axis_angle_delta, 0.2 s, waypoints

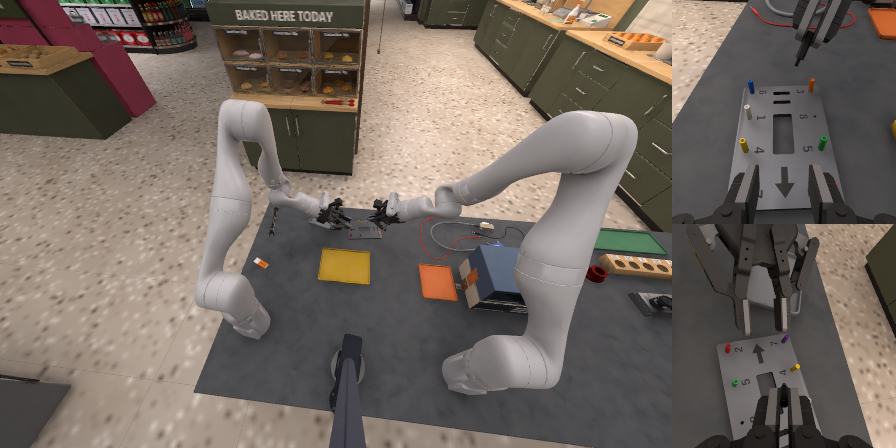R 520 -5 121, 27 64 -72, 95 -5 31, 5. L 521 109 61, 18 -80 -57, -97 -22 0, 34. Camera -86 17 820, 61 14 -78, 22 -98 0

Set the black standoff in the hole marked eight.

right position: -0.3 0.0 0.0; rotation: -0.86 -0.41 -0.31 9.7; gripper: 0.4
left position: 0.0 -0.1 -0.1; rotation: 0.42 0.06 0.90 0.2
